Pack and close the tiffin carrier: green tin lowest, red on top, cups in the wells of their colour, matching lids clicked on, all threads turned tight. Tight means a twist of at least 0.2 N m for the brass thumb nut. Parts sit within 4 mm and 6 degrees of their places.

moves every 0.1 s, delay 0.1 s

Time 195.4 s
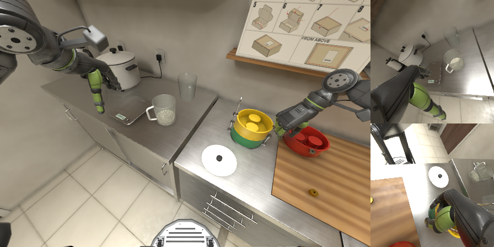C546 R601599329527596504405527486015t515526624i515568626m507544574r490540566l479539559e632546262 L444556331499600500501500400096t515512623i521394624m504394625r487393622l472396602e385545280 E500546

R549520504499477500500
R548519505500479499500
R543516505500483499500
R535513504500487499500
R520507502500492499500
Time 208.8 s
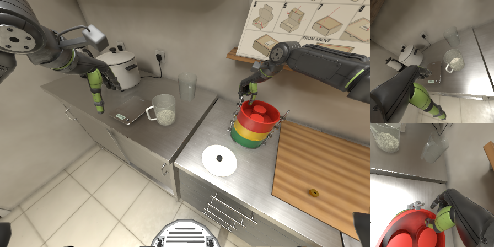C546 R573587373512596476455527585015t515526625i515568625m506543572r490540564l478540558e608535292 L444556330499600500501500400096t515512623i521394624m504394625r487393622l472396602e385545279 E500546

R486463490503497501500r500500501l500500501e493483500
R474477483503495502500r500500501e496488499
R467499480503495502500
R465517478504495503500m500500501
R467529476504494503500l501500501
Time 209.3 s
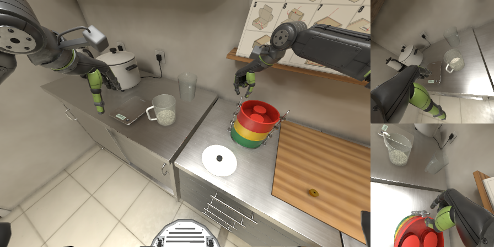C546 R560576366511598482449521583015t515526625i515568625m506543574r490540566l478539559e608528289 L444556330499600500501500400096t515512623i521394624m504394625r487393622l472396602e385545279 E500546

R470532474504493503500
R474533471504493504500e505510499
R478533468504494504500e506508497
R483533464504494504500
R488532462503494504500
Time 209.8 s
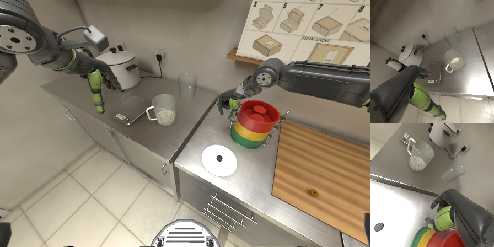C546 R545594352508599491438512578015t515526625i515568625m506543574r490540566l479539560e614533286 L444556331499600500501500400096t515512623i521394624m504394625r487393622l472396602e385545279 E500546

R492532461503494504500
R494532461503494503500
R497532460503494503500
R498529461503495503500e508514492
R499526464502496503500
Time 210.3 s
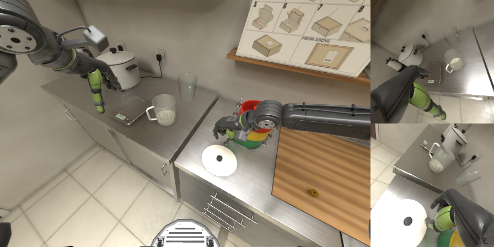C546 R541612331503600498429503571015t515526625i515568625m506543574r490540566l479539560e622542279 L444556331499600500501500400096t515512623i521394624m504394625r487393622l472396602e385545279 E500546

R500521471501497502500
R501512483500498501500
R501504494
hold
hold
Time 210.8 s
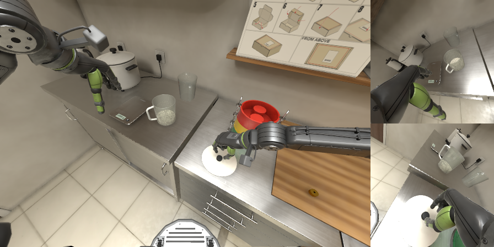C546 R540620321500600500427500568015t515526625i515568625m506543574r490540566l479539560e626547274 L444556331499600500501500400096t515512623i521394624m504394625r487393622l472396602e385545280 E500546

hold
hold
hold
R502500500
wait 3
R501511500t500492500i500507501
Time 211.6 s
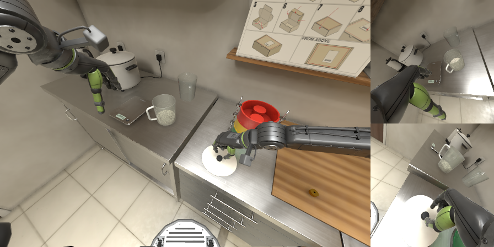C546 R540620322500600499427501568015t515526625i515568625m506543574r490540566l479539560e626547274 L444556331499600500501500400096t515512623i521394624m504394625r487393622l472396602e385545280 E500546

R502522500501501499500
R502521499
R501512499
R501505499
hold
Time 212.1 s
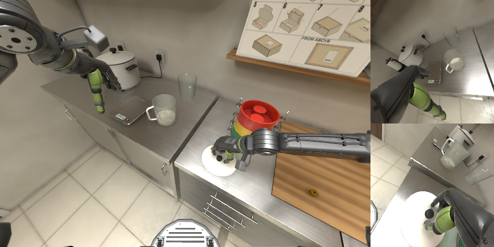C546 R541627322501600500427501569026t515519625i515575626m506543574r490540566l479539560e625551276 L444556331499600500501500400096t515512623i521394624m504394625r487393622l472396602e385545280 E500546

hold
hold
Rt500508500i500493500
hold
Rt500507500i500493500
Rt500506500i500493500
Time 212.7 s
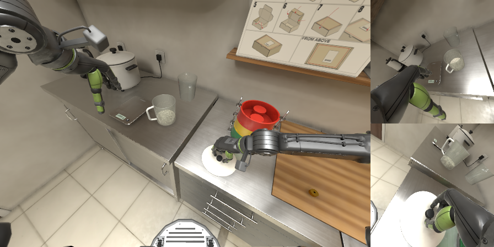C546 R541628322501600500427501569016t515525625i515569626m506543574r490540566l479539560e625552276 L444556331499600500501500400096t515512623i521394624m504394625r487393622l472396602e385545280 E500546

Rt500505500i500493500
Rt500505500i500492500
Rt500504499i500494498
Rt501511497i502487496m500500498r500500498l500500498
Rt501518494i503482493m500500497r500500497
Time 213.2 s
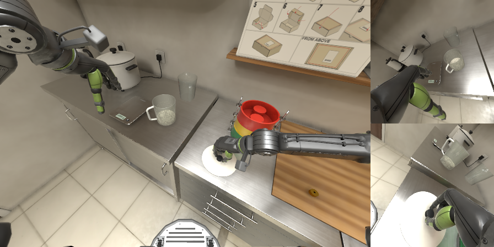C546 R541628322501600500427501568010t515528625i515564627m506543574r490540566l479539560e625551276 L444556331499600500501500400096t515512623i521394624m504394625r487393622l472396602e385545280 E500546

Rt502520493i503481493m500500497r500500497l501500497
R501498499t502521493i504480493m500500497r500500497
R501489499m500500497r500500497l501500498
R501478499i503480493m500500497r500500497l500500498
R501468499m500500497r500500497l500500498e499482500
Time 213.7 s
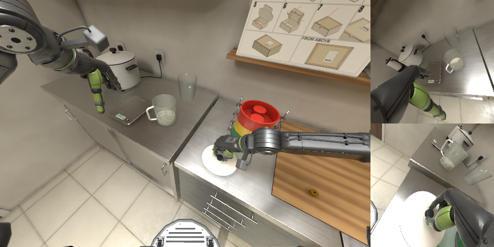C546 R541625322501600500427501569009t515529624i517563626m506544569r490540562l479540556e625551276 L444556331499600500501500400096t515512623i521394624m504394625r487393622l472396602e385545279 E500546

R501461499e500478498
R501455499m500500497r500501497l500501498e498477498
R502451499e499478496
R502448500m500500497l500501498e499479496
R504449501e497480497
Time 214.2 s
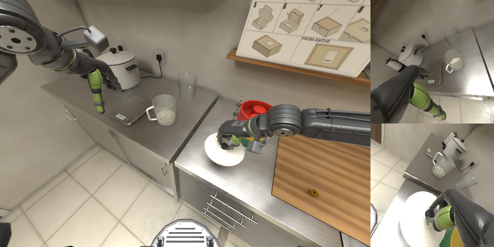C546 R541601322501600500427501569009t515529624i515563626m506544565r490541558l479541553e627540271 L444556331499600500501500400096t515512623i521394624m504394625r487393622l472396602e385545280 E500546

R509449505m500501498r500501499l500501499
R514451510
R521457516
R528464521r499501499l500500499
R535474526
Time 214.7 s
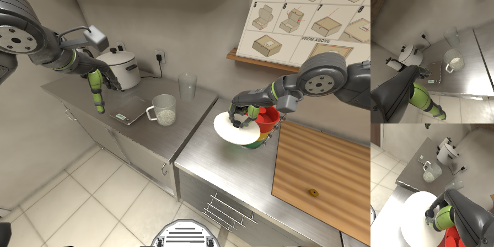C546 R548575328501600500427500568009t515529624i515563626m507545563r490542557l478542551e628534266 L444556331499600500501500400096t515512623i521394624m504394625r487393622l472396602e385545280 E500546

R539482530
R540491532500501499500e496497507
R541496533
R541498532
R540500530
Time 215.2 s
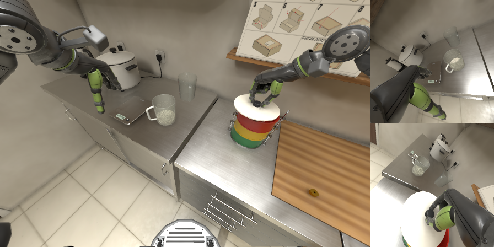C546 R569568345501600500427501569009t515529624i515563626m507545563r490542556l478542551e628534266 L444556331499600500501500400096t515512623i521394624m504394625r487393622l472396602e385545280 E500546

R535500526
R529500521
R517500512
hold
hold
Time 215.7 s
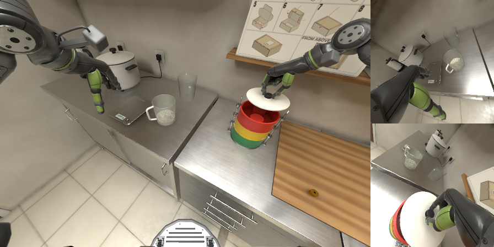C546 R582568357501600500427501568009t515529624i515563626m507545563r490542556l478542551e625535271 L444556331499600500501500400096t515512623i521394624m504394625r487393622l472396602e384545279 E500546

hold
hold
hold
R501511498
R500523498500499501500e499504504
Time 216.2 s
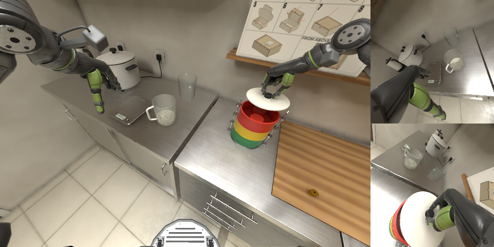C546 R582569357501600500427501569009t515529624i515563626m507545563r490542556l478542551e626535271 L444556331499600500501500400096t515512623i521394624m504394625r487393622l472396602e385545279 E500546

R500528497
R500526497
R500519498
R501511498
R501506498
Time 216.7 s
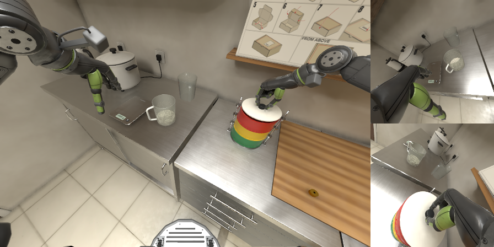C546 R582582356500600500427500568009t515529624i515563626m507545563r490542556l478542551e627539270 L444556331499600500501500400096t515512623i521394624m504394625r487393622l472396602e384545279 E500546

R501505498
R501503499
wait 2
Rt502515496i502485496r500501500
Rt501505499i501495499r500501500
Rt500499500i500501500r500499500
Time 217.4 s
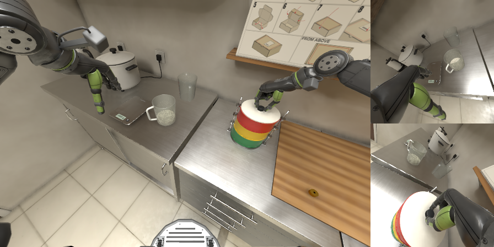C546 R582584356500600500427500568010t515529625i515563626m507545563r490543556l478542551e627540270 L444556331499600500501500400096t515512623i521394624m504394625r487393622l472396602e385545279 E500546

Rt500497500i500503500r500499500
Rt500495500i500505500
Rt500491499i500510499m500499505r500499504l500499503
Rt500494499i500507499m500499504
Rt500498500m500500506r500499507l501498506
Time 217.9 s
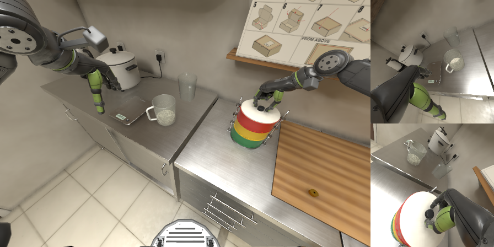C546 R582584356500600500427500568021t515521624i515572626m507544566r490541558l478541552e627540270 L444556331499600500501500400096t515512623i521394624m504394625r487393622l472396602e385545279 E500546

R501498498m500500506l501499503
R501487498i500499500m500500506r500500504
R504475498500502501500r500500502l500500502
R515471492500508500500r500500502
R529475485500515500500m500500501e506493485
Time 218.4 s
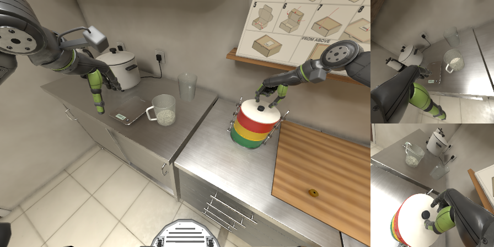C546 R583577356500600500429500570022t515521624i515573625m507544573r490540565l478539557e627539269 L444556331499600500501500400096t515512623i521394624m504394625r487393622l472396602e385545279 E500546

R539485479500520500500l501500502e511499474
R545496477500524500500e512507472
R546505477500526500500e511511472
R544512478500526500500
R539522481500525500500
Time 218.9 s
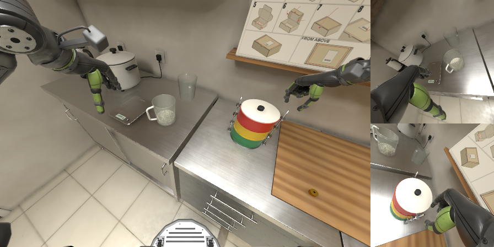C546 R605573345500600500464500593022t515521625i515573625m507544574r490540566l479539559e634542253 L444556331499600500501500400096t515512623i521394624m504394625r487393622l472396602e384545280 E500546

R532532484500524500500
R522539488500521500500
R512539493500517500500
R505525497500509499500
R502509498
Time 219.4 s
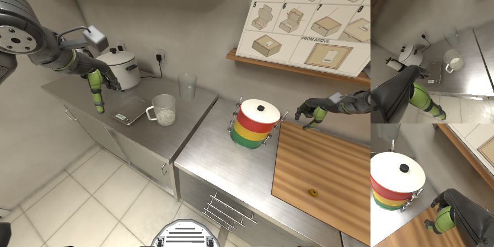C546 R617590340500600500501500600022t515521625i515573625m507544574r490540566l479539560e637551240 L444556331499600500501500400096t515512623i521394624m504394625r487393622l472396602e384545280 E500546

R501501498500500500500
hold
R502499499
B500500493
B500500479
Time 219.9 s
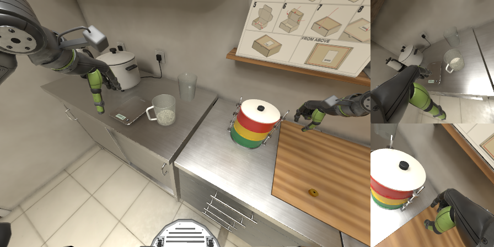C546 R618592339500600500503500600022t515521625i515573625m507544574r490540566l479539560e637552240 L444556331499600500501500400096t515512623i521394624m504394625r487393622l472396602e384545279 E500546

B500500464
B500500452
B500500442
B500500434
B500500430
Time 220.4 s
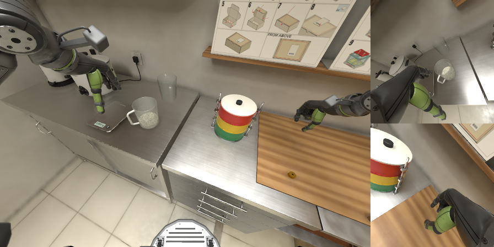C546 R618592339500600500503500600022t515521625i515572625m507544574r490540566l479539560e637552243 L444556331499600500501500400096t515512623i521394624m504394625r487393622l472396602e383545276 E500546

B500500427
B500500429
B500500434
B500500442
B500500453
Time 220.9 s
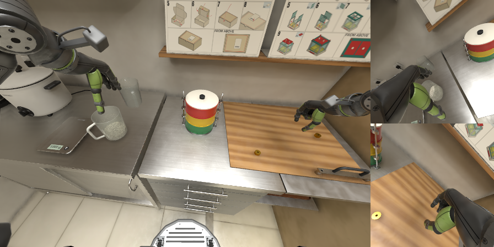C546 R618592339500600500503500600022t515521625i515572625m507544574r490540566l479539560e636552243 L444556331499600500501500400096t515512623i521394624m504394625r487393622l472396602e383545277 E500546

B500500465
B500500479
hold
hold
hold
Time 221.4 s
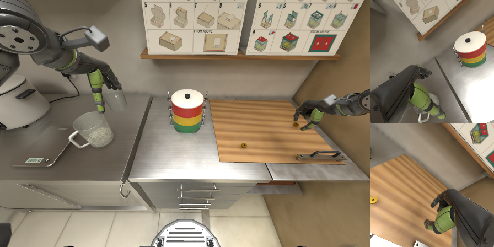C546 R617592341500600500503500600022t515521625i515572625m507544574r490540566l479539560e637551243 L444556332499600500501500400096t515512623i521394624m504394625r487393622l472396602e385545282 E500546

hold
hold
R511504494t500501500i500499500
R523509488t500505499i500496499
R531513483t500501500i499500500
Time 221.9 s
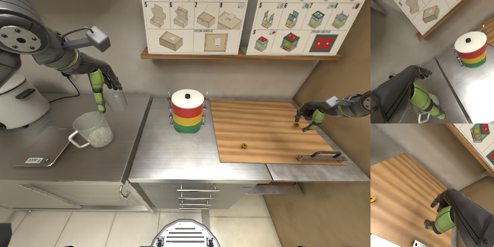C546 R621593339500600500503500600021t515521624i515572625m507544574r490540566l479539560e637552242 L444556332500600500501500400096t515512623i521394624m504394625r487393622l472396602e385545281 E500546

R535515481t501507499i501494499m500500499r500500499l500500499
R538516480500501500500t500499500i500501500m499500500r500499500l500499500
R539517479l500500501
R539517479i499503501m500500501r500500501l500500501
R538516480
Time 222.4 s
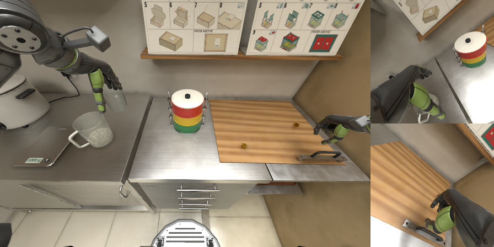C546 R638601330500600500503500600018t515524624i516570625m506543574r490540566l479539560e637557230 L444556332499600500501500400096t515512623i521394624m504394625r487393622l472396602e385545282 E500546

R534514483e498508489
R528512485e499507494
R516507491e499505496
Re500501499
hold
